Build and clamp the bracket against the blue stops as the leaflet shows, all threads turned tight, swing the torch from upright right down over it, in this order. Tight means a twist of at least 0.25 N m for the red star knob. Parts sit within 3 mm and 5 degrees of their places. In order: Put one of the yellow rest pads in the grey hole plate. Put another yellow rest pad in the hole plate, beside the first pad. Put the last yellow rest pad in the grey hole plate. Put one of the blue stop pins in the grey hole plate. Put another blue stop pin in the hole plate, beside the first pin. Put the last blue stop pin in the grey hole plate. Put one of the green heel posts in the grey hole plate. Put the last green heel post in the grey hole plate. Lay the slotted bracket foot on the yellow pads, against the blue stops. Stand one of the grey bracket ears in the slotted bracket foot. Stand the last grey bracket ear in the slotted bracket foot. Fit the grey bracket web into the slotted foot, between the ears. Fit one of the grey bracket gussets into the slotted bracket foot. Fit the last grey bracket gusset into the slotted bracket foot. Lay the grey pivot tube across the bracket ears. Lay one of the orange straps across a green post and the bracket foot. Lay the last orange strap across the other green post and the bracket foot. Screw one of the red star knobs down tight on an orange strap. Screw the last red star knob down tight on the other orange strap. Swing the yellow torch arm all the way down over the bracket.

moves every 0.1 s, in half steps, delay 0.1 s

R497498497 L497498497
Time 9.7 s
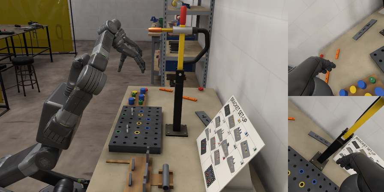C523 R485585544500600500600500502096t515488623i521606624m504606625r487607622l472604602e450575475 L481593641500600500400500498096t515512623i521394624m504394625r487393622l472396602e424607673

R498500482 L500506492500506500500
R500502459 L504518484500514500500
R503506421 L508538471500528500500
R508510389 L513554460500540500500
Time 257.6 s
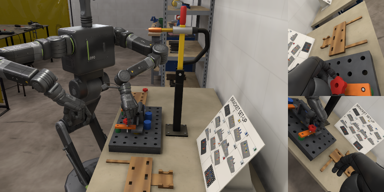C523 R432622476500600500599500517042t515518624i524575625m506575625r490540566l478539559e339562499 L480647526500600500460500592019t515477624i515430625m506455562r490457556l478458551e526579604

hold
hold
L502496504
hold
L502496504
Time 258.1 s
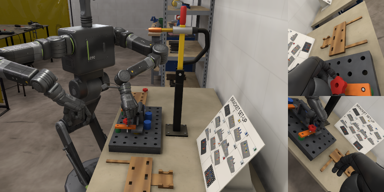C523 R432622476500600500599500517042t515518624i524575625m506575625r490540566l478539559e339562499 L480647526500600500460500592019t515477624i515430625m506455562r490457556l478458551e526579604

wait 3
L502500504
L502504504e497494494
L502508504e496496493
L500508503e496502496
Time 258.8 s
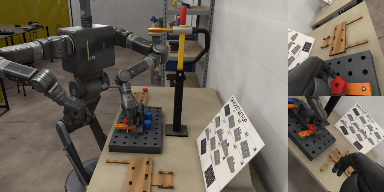C523 R432622476500600500599500516042t515518624i524575625m506575625r490540566l478539559e339561499 L481647527500600500460500592019t515477624i515430625m506455562r490457556l478458551e526578604

L500510503
L500506503
L500504503
hold
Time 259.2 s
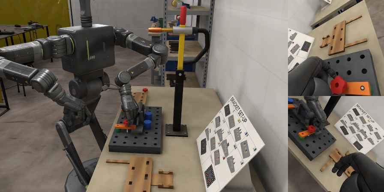C523 R432622476500600500599500517042t515518624i524575625m506575625r490540566l478539559e339561499 L481649527500600500460500592019t516477624i515430625m506455562r490457556l478458551e526579604

Lt499490498
L500498503
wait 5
L502498504500526500500
L500498503500554500500
L500498503500574500500e525462523
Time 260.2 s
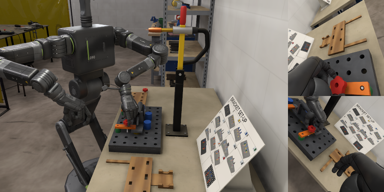C523 R432622476500600500599500517042t515518624i524575625m506575625r490540566l478539559e339561499 L481649527500600500464500593019t515477624i515430625m506455562r490457556l478458551e526579605

L500498503500576500500
L500500503501576501500
L500500503501574501500e501432487
L500498503499566501500
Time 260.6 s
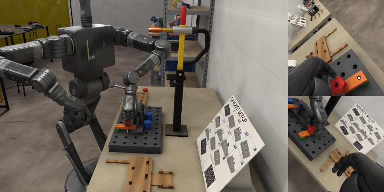C523 R432622476500600500599500517042t515518624i524575625m506575625r490540566l478539559e339561499 L481649527501600501517499599019t515476624i515430625m506455562r490457556l478458551e530568607

L500498503499556501500
L500498503499548501500t500492498i501510498e491468486
L501498501499534501500t500497499i500504499
Lt500501500i500499500e504518507
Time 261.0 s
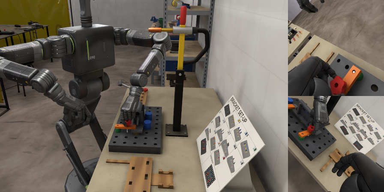C523 R432622476500600500599500516042t515518624i524575625m506575625r490540566l478539559e339561499 L480649527500600501547499588019t515476624i515430625m506455562r490457556l478458551e528560604

L500498503t500501500
L499498501t500501500i501498500e503520506
L496496496t499502500i500498500
L493498493t499505500i500496500m500500501
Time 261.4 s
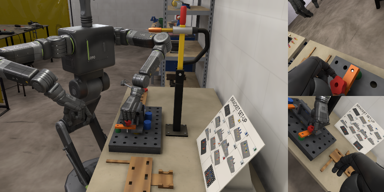C523 R432622476500600500599500517042t515518624i524575625m506575625r490540566l478539559e339561499 L481649527500600500554500584022t515478624i515428625m506455562r490457556l478458551e529563605

L491496492t500511500i500491500m500501505r500500503l500500503
L491496492t500511500m500501506r500502506l501502505
L493496490t500509500i500494500m500500506r500501504l501503506
L494496492t500502500m500500506r500502505l500502503
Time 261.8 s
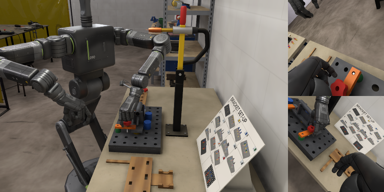C523 R432622476500600500599500517042t515518624i524575625m506575625r490540566l478539559e339561499 L479649525500600500554500584035t515488624i515420625m506456566r490457559l478458553e528565604

L501498487t500498500m500500505r500501504l500500502
L511498483m500501504r500502503l500500502
L512498473t500495500m500501503r500500502
L506496467t499493500r500500502
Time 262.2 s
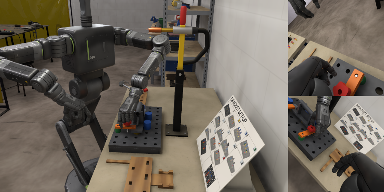C523 R432622476500600500599500517042t515518624i524575625m506575625r490540566l478539559e339561499 L479649522500600500554500584042t516494624i515418625m506456573r490460564l478460557e527566603

L492498465t498492500m500500501l501500501
L479498469t499490500l501500501
L468496478t502489500
L462496491t505489500
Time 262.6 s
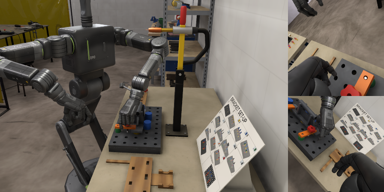C523 R432622476500600500599500517042t515518624i524575625m506575625r490540566l478539559e339561499 L480649516500600500554500584041t510494624i515418625m506457574r490460566l479461559e525568600

L461496507t508491500e485484481
L461498521t509495500e490480485
L473500532t510501501e498480496
L484502537t508506501e507494507
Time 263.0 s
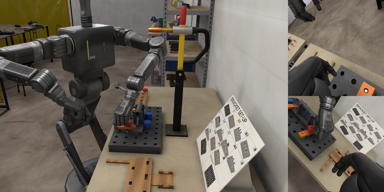C523 R432622475500600500599500516042t515518624i524575625m506575625r490540566l478539559e339561500 L472648516500600500554500584026t513478623i515418625m506457574r490460566l479461559e522566596

L501500540t506508501e519510524
L512500536t502509501
L524500530t499509500
L529500522t496508500
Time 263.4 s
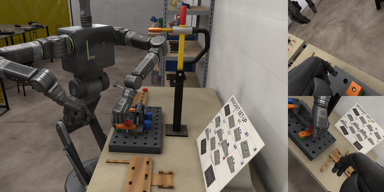C523 R432621476500600500599500517042t515518624i524575625m506575625r490540566l478539559e339561499 L472649522500600500554500584033t521485625i515418625m506457574r490460566l479461559e526567601

L533500509t495506500
L532498498t494504500
L531498485t494501500
L523498478
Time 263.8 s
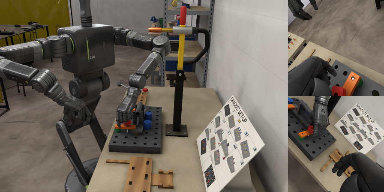C523 R432622476500600500599500517042t515518624i524575625m506575625r490540566l478539559e339561499 L477649524500600500553500585041t519493625i515418625m506457574r490460566l479461559e528567604

L512498470t496496500
L500498467t497495500
L488498469t498494500
L477496475t500492500
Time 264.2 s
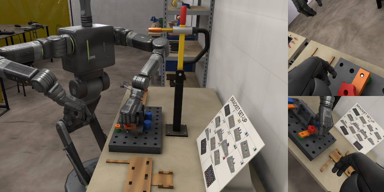C523 R432622476500600500599500517042t515518624i524575625m506575625r490540566l478539559e339561499 L480649518500600500554500584042t512495624i515418625m506457574r490460566l479461559e525570601

L467496485t502491500
L460498495t505491500e482490478
L461498510t508492500e488484483
L462498522t511495501e493482487
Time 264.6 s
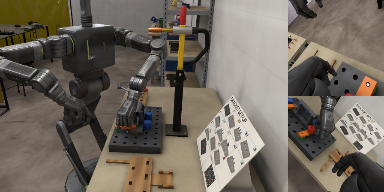C523 R432622475500600500599500517042t515518624i524575625m506575625r490540566l478539559e339561499 L477649514500600500554500584036t506489623i515418625m506457574r490460566l479461559e523570598

L473500535t512500501
L487502543t511505501
L504502542t507508501
L515502539t503510501
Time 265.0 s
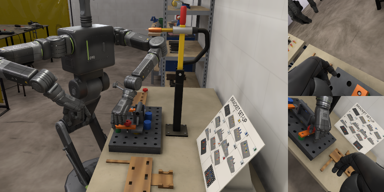C523 R432622476500600500599500516042t515518624i524575625m506575625r490540566l478539559e339561500 L471649518500600500554500584027t518479624i515418625m506457574r490460566l479461559e523567598

L526500528t499509500
L532498519t497508500
L534498505t496506500
L532498495t495504500
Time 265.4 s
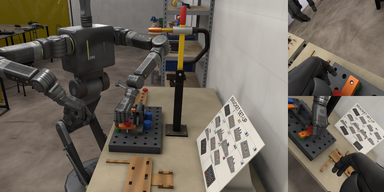C523 R432622476500600500599500517042t515518624i524575625m506575625r490540566l478539559e339561499 L475649524500600500553500584037t521489624i515418625m506457574r490460566l479461559e527566602

L528500482t495501500
L521498475t494498500
L506498470t495496500
L496498466t496494500e481506476
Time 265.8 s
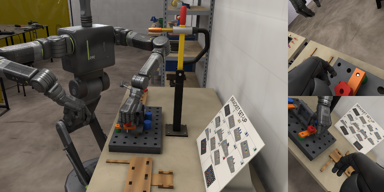C523 R432622476500600500599500517042t515518624i524575625m506575625r490540566l478539559e339561499 L480649521500600500554500584043t516495624i515418625m506457574r490460566l479461559e527568603

L484498471t498493500
L472498477t500491500
L466498490t503490500
L460498501t506490500
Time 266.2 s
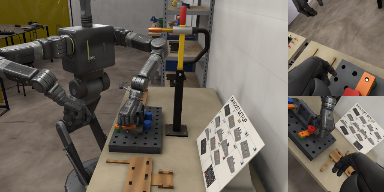C523 R432622476500600500599500517042t515518624i524575625m506575625r490540566l478539559e339561499 L479649515500600500554500584042t509494624i515418625m506457574r490460566l479461559e524569599

L461498515t509492500
L464500526t511496501
L477502539t511502501
L491502544t509507501
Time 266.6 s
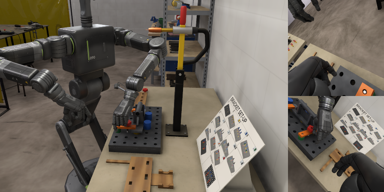C523 R432622475500600500599500516042t515518624i524575625m506575625r490540566l478539559e339561500 L471649516500600500554500584026t513478623i515418625m506457574r490460566l479461559e523567597

L507502542t506510501e519508524
L519500535t502511501e522514529
L529500525t498509500
L533500515t496506500
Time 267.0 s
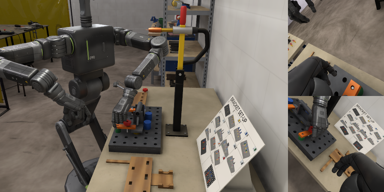C523 R432621476500600500599500517042t515518624i524575625m506575625r490540566l478539559e339561499 L472649522500600500554500584034t522486624i515418625m506457574r490460566l479461559e526568601

L534498502t495504500
L534498491t495502500
L524498481t495500500
L518498473t494498500
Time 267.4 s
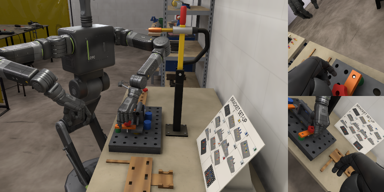C523 R432622476500600500599500517042t515518624i524575625m506575625r490540566l478539559e339561499 L479649523500600500554500584041t518494624i515418625m506457574r490460566l479461559e528569604

L506498479t496496500
Lt497494500
Lt499493500
L499498501t500492500
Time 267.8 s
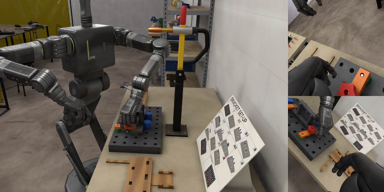C523 R432622476500600500599500517042t515518624i524575625m506575625r490540566l478539559e339561499 L481650519500600500554500584042t513494624i515418625m506457574r490460566l479461559e527571603

Lt502493500
L497498497t503493500
L493496487t504493500
L485496478t504493500
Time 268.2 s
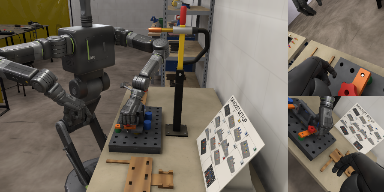C523 R432622476500600500599500517042t515518624i524575625m506575625r490540566l478539559e339561499 L481650519500600500554500584038t512491624i515418625m506457574r490460566l479461559e527571603

L474496478t505493500
L466496484t506493500
L459496497e484488479
L461498510t508496500e488484483
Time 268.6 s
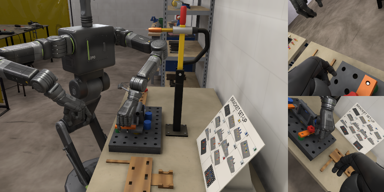C523 R432622475500600500599500517042t515518624i524575625m506575625r490540566l478539559e339561499 L477649514500600500554500584034t510486624i515418625m506457574r490460566l479461559e524572599

L465498525t510499500
L476500535t508503501
L490500540t505506501
L505500538t501508501
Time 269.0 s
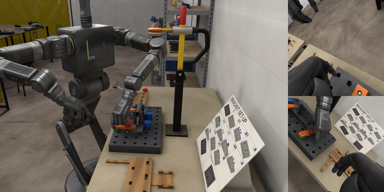C523 R432622476500600500599500516042t515518624i524575625m506575625r490540566l478539559e339561499 L470649519500600500554500584029t520481624i515418625m506457574r490460566l479461559e523568598

L517500535t498508500
L525500526t496509500
L530500518t495507500
L534498508t494506500
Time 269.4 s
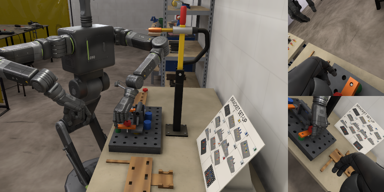C523 R432622476500600500599500517042t515518624i524575625m506575625r490540566l478539559e339561499 L474649524500600500554500584036t520488624i515418625m506457574r490460566l479461559e527568603

L537498496
L532498484t493502500
L522500474t495499500
L511498474t497497500
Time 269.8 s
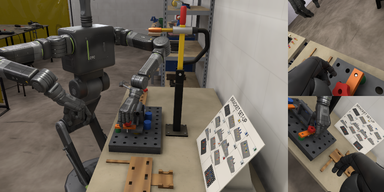C523 R432622476500600500599500517042t515518624i524575625m506575625r490540566l478539559e339561499 L480649522500600500553500585042t515494624i515418625m506457574r490460566l479461559e528568604

L504498484t499496500
Lt501495500e496496493
Lt502494500
Lt503493500
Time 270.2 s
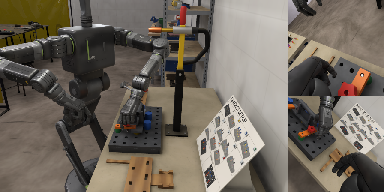C523 R432622476500600500599500516042t515518624i524575625m506575625r490540566l478539559e339561499 L481650519500600500554500584041t512493624i515418625m506457574r490460566l479461559e527570603

L499498501t503493500
L494498492t504493500
L488498481t505493500
L478496477t505493500
L468496478t506492500
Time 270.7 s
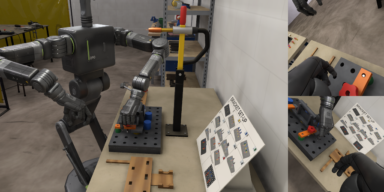C523 R432622476500600500599500517042t515518624i524575625m506575625r490540566l478539559e339561499 L481650518500600500554500584039t512492624i515418625m506457574r490460566l479461559e526570602

L462498491
L460498504
L462498519e491484486
L470498529t509502501e498480496
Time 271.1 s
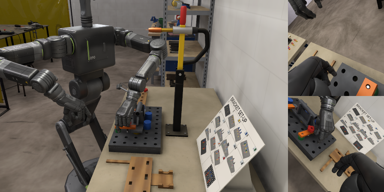C523 R432622475500600500599500516042t515518624i524575625m506575625r490540566l478539559e339561500 L475649514500600500554500584030t511482623i515418625m506457574r490460566l479461559e523570598

L484500537t506505501e504482501
L498502540t503508501
L511502535t500508501
L521500531t498508500
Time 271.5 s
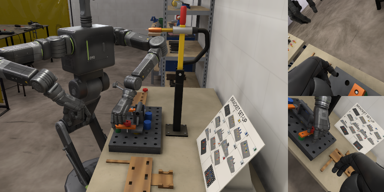C523 R432622476500600500599500516042t515518624i524575625m506575625r490540566l478539559e339562499 L471649521500600500554500584031t521483624i515418625m506457574r490460566l479461559e524566599

L529498522t496507500
L533498515t495506500
L535498500t494504500
L532498489t494502500
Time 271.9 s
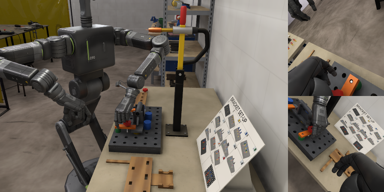C523 R432622476500600500599500517042t515518624i524575625m506575625r490540566l478539559e339562499 L476649524500600500554500584039t519492625i515418625m506457574r490460566l479461559e527566603

L525498479t495500499
L516498471t496497499
L506500479
Lt499495500
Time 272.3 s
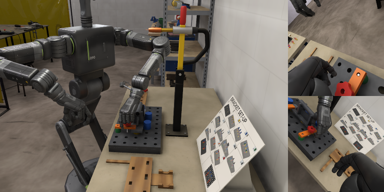C523 R432622476500600500599500517042t515518624i524575625m506575625r490540566l478539559e339562499 L480650520500600500554500584042t513494624i515418625m506457574r490460566l479461559e527569602

Lt501494500
Lt502493501
Lt503492501
L497496497t503492501
L492496485t504491500
